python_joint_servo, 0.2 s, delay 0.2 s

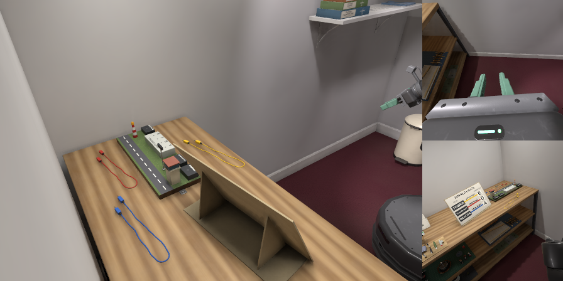R joints -28 12 123 -64 50 -62, 453 2 155, 51 -51 -69, -70 -71 0, 30. Torso joints 364. Base. Camera 1089 1148 690, 7 -85 -52, -100 -6 -4
arm.servo_j([-0.484, 0.201, 2.143, -1.109, 0.877, -1.090])
arm.gripper.move(0.030)
torso.move(0.364)
base.move(0.000, 0.000, 0.000)

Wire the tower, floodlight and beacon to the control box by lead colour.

arm.servo_j([-0.483, 0.201, 2.143, -1.109, 0.876, -1.091])
base.move(0.042, -0.023, 0.032)
